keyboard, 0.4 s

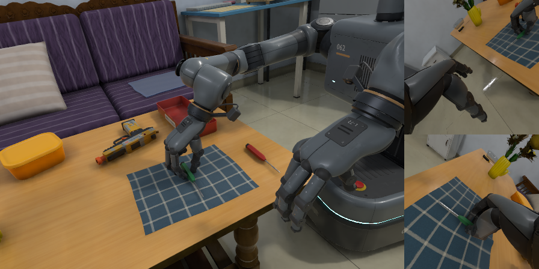R -81 393 508, 0 100 0, -90 0 -44, 12, tips 16 33 123, 25 61 124, 6 60 125, -13 42 57. L 144 296 291, 0 100 0, 95 0 30, 96, tips 17 13 122, 29 -106 123, 6 -107 125, -18 -107 121. Base. Camera 862, -6 50 86, 99 11 0

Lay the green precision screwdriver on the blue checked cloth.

R> r1 w1 z5 thumb -1 -10 2 index 0 7 1 middle 0 8 2
